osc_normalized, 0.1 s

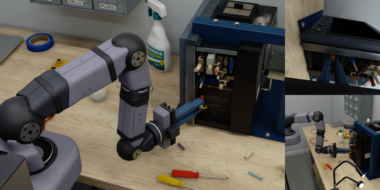R 537 -268 958, 88 -47 0, 0 0 100, 12. Camera -558 -570 1863, 73 32 -60, 37 -93 -5

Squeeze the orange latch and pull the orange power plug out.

[-0.038, 0.008, -0.004, 0.044, 0.053, 0.000, 1.00]
